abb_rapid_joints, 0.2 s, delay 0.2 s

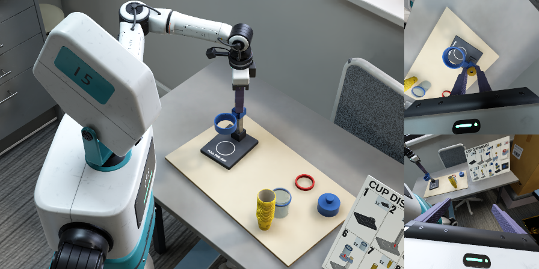R joints -15 52 76 143 -54 101 16, 254 -276 362, 49 61 -63, 57 -77 -31, 128. L joints 60 103 -65 108 -85 84 -167, 308 537 171, 0 0 -100, -13 99 0, 26. Torso joints 382. Base. Camera 428 -928 1590, -11 68 -73, 99 14 -2
T_ROB_R: MoveAbsJ [-14.7,52.2,76.2,143.4,-53.8,101.4,16.0], vmax, fine, tool0;
T_ROB_R: g_MoveTo 128.0;
T_ROB_L: MoveAbsJ [59.8,103.0,-64.8,107.6,-85.0,84.0,-166.8], vmax, fine, tool0;
T_ROB_L: g_MoveTo 26.4;
Set_torso [381.8];
Set_base [0.0,0.0,0.0];

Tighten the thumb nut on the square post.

T_ROB_L: MoveAbsJ [59.3,103.1,-64.4,107.6,-85.0,83.9,-158.0], vmax, fine, tool0;
T_ROB_L: g_MoveTo 37.4;
Set_base [-0.3,0.0,0.0];
